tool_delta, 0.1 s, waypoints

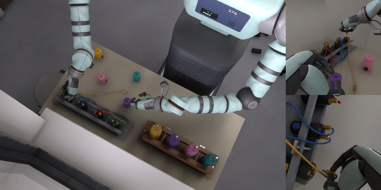R -311 1197 357, -71 69 -13, 16 -2 -99, 0, tips 15 30 90, 16 46 92, 5 38 53. L -2 1202 349, -36 71 61, 86 0 52, 8, tips 15 -25 90, 15 -54 91, 5 -36 62. Base. Camera 1312, 2 96 28, 100 -2 0

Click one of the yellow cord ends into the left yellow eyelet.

R501500500500500499500t501505498i501494496m500500501 L500498501501500500501t499500500i500500501m500500500 B500501500
